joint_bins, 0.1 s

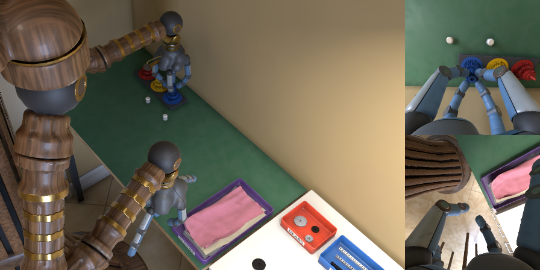R joints -53 -37 27 135 19 -99 91, 299 -213 974, -1 5 -100, 54 -84 -5, 28, tips 0 -24 179, 146 0 157, 0 24 179, -146 0 158. L joints 48 8 -35 88 4 -94 -41, 565 391 865, 0 0 -100, -88 47 0, 26, tips 0 22 179, 24 0 178, 0 -24 179, -22 0 179. Torso joints 623. Base. Camera 21 -1018 2297, 29 59 -75, 91 -41 3

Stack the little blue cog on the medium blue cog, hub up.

128 128 128 128 128 128 128 37 128 128 128 128 128 128 128 128 128 128 128 128 128 128 128 127 128 129 128 15 128 128 128 128 128 128 128 128 128 128 128 128 128 128 128 128
